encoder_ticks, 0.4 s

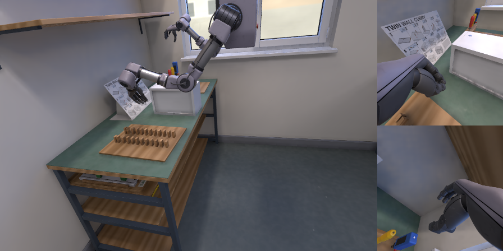R joints 35 30 105 10 -80 0, 619 -487 1253, 35 -35 -87, 92 -3 39, 64, tips 15 8 125, 24 86 126, 5 86 125, -14 87 122, -36 85 110. L joints 32 12 79 52 -97 -20, 555 219 982, -37 -34 -87, -77 63 9, 0, tips 15 -41 124, 21 -51 126, 5 -50 125, -11 -51 122, -29 -52 110. Torso joints 559. Base. Camera -108 1291 1417, 31 -83 -47, -95 -29 -11
2446,2390,3242,2162,1140,2051,64,15,8,125,24,86,126,5,86,125,-14,87,122,-36,85,110,2408,2184,2944,2639,939,1823,0,15,-41,124,21,-51,126,5,-50,125,-11,-51,122,-29,-52,110,559,0,0,2048

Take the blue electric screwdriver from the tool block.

2444,2389,3245,2161,1138,2052,64,15,7,125,24,86,126,5,86,125,-15,87,122,-36,87,110,2406,2187,2946,2640,938,1824,0,15,-44,123,21,-48,125,5,-49,124,-12,-52,122,-29,-52,110,559,40,-52,2048
